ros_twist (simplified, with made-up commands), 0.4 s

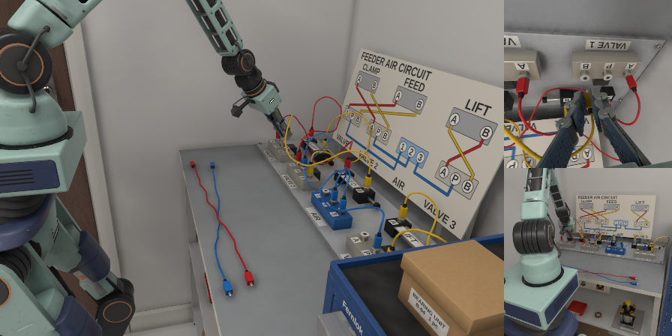R 649 253 108, 57 22 -79, -36 93 0, 12. Base. Camera 272 -794 504, 23 87 -43, 97 -25 2

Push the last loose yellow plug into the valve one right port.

twist: {linear: {x: 0.000, y: -0.001, z: -0.063}, angular: {x: 0.00, y: -0.01, z: 0.00}}
gripper: {position: 0.000}
cmd_vel: {linear: {x: 0.000, y: 0.000}, angular: {z: 0.000}}
